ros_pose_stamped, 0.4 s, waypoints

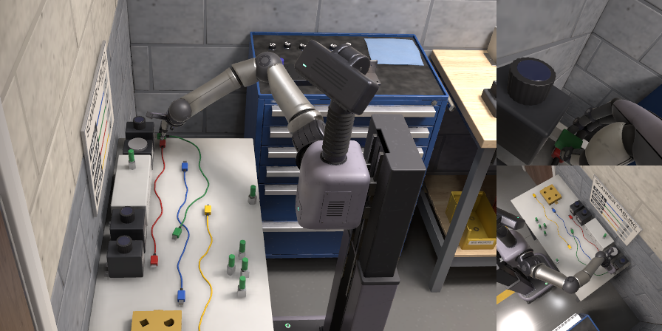R 513 -445 53, 33 1 -94, -4 -100 -3, 14, tips 12 26 104, 19 53 105, 5 54 105, -8 36 47. Base. Camera 393 1214 1311, -8 -76 -64, -100 6 5
pose: {position: {x: 0.5135, y: -0.4454, z: 0.0527}, orientation: {x: -0.985, y: 0.024, z: -0.168, w: 0.009}}
gripper: {position: 0.0144}
thumb: {thumb_x: 0.0116, thumb_y: 0.0261, thumb_z: 0.1041}
index: {index_x: 0.0191, index_y: 0.0526, index_z: 0.1054}
middle: {middle_x: 0.0055, middle_y: 0.0536, middle_z: 0.1045}
ring: {ring_x: -0.0082, ring_y: 0.0358, ring_z: 0.0469}
base: {forward: 0.0000, left: 0.0000, turn_left: 0.000}

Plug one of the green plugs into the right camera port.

pose: {position: {x: 0.5179, y: -0.4443, z: 0.0537}, orientation: {x: -0.985, y: 0.029, z: -0.168, w: 0.009}}
gripper: {position: 0.0000}
thumb: {thumb_x: 0.0166, thumb_y: 0.0551, thumb_z: 0.0911}
index: {index_x: 0.0173, index_y: 0.0361, index_z: 0.0989}
middle: {middle_x: 0.0047, middle_y: 0.0402, middle_z: 0.0989}
ring: {ring_x: -0.0082, ring_y: 0.0351, ring_z: 0.0474}
base: {forward: -0.0001, left: -0.0001, turn_left: 0.000}
